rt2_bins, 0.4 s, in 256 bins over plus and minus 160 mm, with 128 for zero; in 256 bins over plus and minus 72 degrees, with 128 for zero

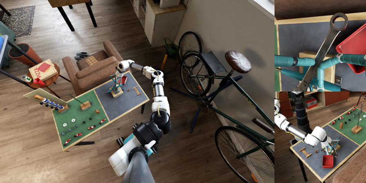R 667 -236 80, 14 40 -90, -57 -71 -41, 6, tips 0 -18 167, 4 3 166, -4 3 166. Camera 38 -48 1167, 32 -26 -91, -63 -78 0

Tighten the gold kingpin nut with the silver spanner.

0 116 114 128 128 128 104 227 128 130 127 126 127 126 130 127 126
